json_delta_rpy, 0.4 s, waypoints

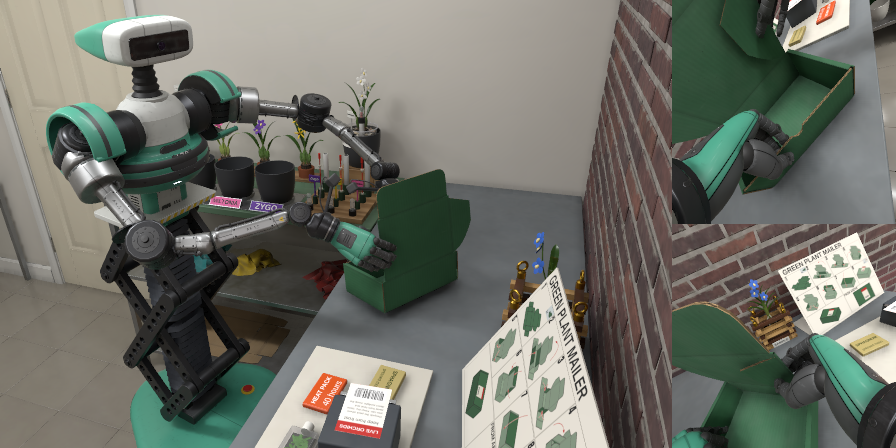R 668 80 1020, 37 74 -56, 90 -44 1, 3, tips 15 35 122, 22 51 124, 4 55 124, -12 60 120, -28 54 109. L 594 247 907, 1 -2 -100, -77 64 -2, 0, tips 16 -39 123, 22 -52 124, 3 -47 124, -11 -43 119, -27 -88 110. Base. Camera 1187 -906 1650, -50 74 -45, 84 54 -4

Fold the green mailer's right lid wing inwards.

{"right": {"position": {"x": 0.7, "y": 1.2, "z": -0.7}, "rotation": {"roll": 0.0, "pitch": 0.1, "yaw": 0.0}, "grip": 0.11, "thumb": {"thumb_x": -0.3, "thumb_y": -4.5, "thumb_z": 0.2}, "index": {"index_x": 1.3, "index_y": 5.3, "index_z": 0.5}, "middle": {"middle_x": 0.0, "middle_y": 5.0, "middle_z": 0.3}, "ring": {"ring_x": 0.0, "ring_y": 5.9, "ring_z": 0.0}, "little": {"little_x": 0.0, "little_y": 6.3, "little_z": 0.0}}, "left": {"position": {"x": -0.9, "y": -0.3, "z": -3.9}, "rotation": {"roll": 0.1, "pitch": 0.3, "yaw": -0.2}, "thumb": {"thumb_x": -2.8, "thumb_y": -35.1, "thumb_z": -20.0}, "index": {"index_x": -2.7, "index_y": 19.9, "index_z": -11.0}, "middle": {"middle_x": 2.1, "middle_y": 9.3, "middle_z": -5.4}, "ring": {"ring_x": 0.6, "ring_y": 2.9, "ring_z": -1.7}, "little": {"little_x": 0.3, "little_y": 0.0, "little_z": 0.1}}, "base": {"forward": 0.0, "left": 0.1, "turn_left": 0.0}}
